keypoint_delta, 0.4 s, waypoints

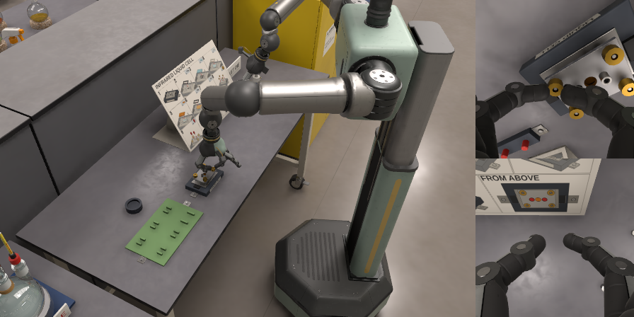R 33 1003 1586, -41 89 19, 42 0 91, 17, tips 0 -18 145, 23 103 129, 0 16 146, -23 102 130. L -86 1095 1142, 0 100 1, -92 1 -40, 9, tips 0 15 129, 23 -92 137, 0 -12 130, -23 -88 140. Base. Camera 1146, 0 67 74, 100 0 0

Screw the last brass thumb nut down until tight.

R500500500498500496501500504t500500500i500500500m500500500r500500500 L500501501510499519491500476t500499499i500505503m500504498r500501500 B500500500
